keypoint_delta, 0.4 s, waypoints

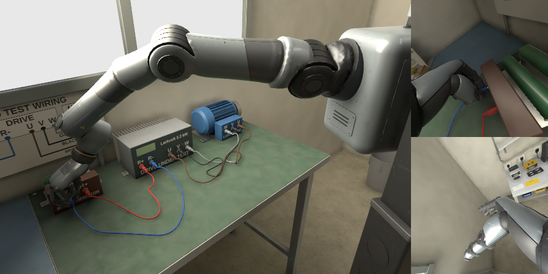R 687 1 1030, -62 39 68, 78 32 54, 96, tips 17 -13 122, 29 106 123, 6 107 125, -18 107 121. L -413 511 624, -6 100 8, 74 -1 68, 6, tips 17 -36 124, 25 -58 125, 6 -59 123, -14 -43 56. Base. Camera 566, -2 46 89, 100 3 0

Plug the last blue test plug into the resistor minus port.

R500500500 L495500506493500497503500505t504478491i499512495m500508496r500500500 B500500499
